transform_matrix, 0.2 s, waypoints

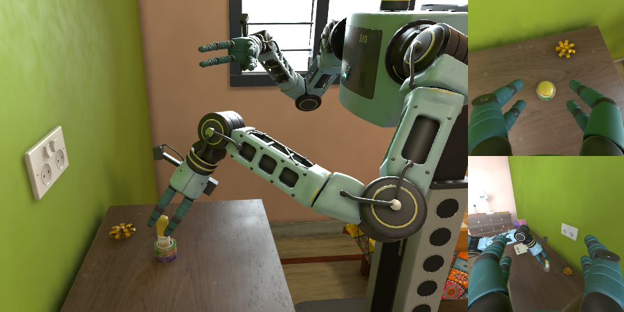R 416 -83 381, 50 87 -7, 87 -50 0, 112, tips 19 -66 131, 19 66 131, -19 66 131, -19 -66 131. L 557 183 108, 51 -13 -85, -25 -97 0, 67, tips 19 42 131, 19 -42 131, -19 -42 131, -19 42 131. Camera 470 828 504, -7 -92 -39, -100 8 -1
right matrix: 0.033 0.868 0.495 0.416 0.062 -0.496 0.866 -0.083 0.998 0.002 -0.071 0.381; gripper: 0.112; thumb: 0.019 -0.066 0.131; index: 0.019 0.066 0.131; middle: -0.019 0.066 0.131; ring: -0.019 -0.066 0.131
left matrix: 0.824 -0.247 0.511 0.557 -0.209 -0.969 -0.130 0.183 0.527 0.000 -0.850 0.108; gripper: 0.067; thumb: 0.019 0.042 0.131; index: 0.019 -0.042 0.131; middle: -0.019 -0.042 0.131; ring: -0.019 0.042 0.131

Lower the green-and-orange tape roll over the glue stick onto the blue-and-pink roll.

right matrix: 0.032 0.868 0.496 0.416 0.063 -0.497 0.865 -0.083 0.997 0.003 -0.071 0.382
left matrix: 0.826 -0.247 0.506 0.530 -0.210 -0.969 -0.129 0.190 0.523 0.001 -0.853 0.161; middle: -0.019 -0.041 0.131; ring: -0.019 0.041 0.131
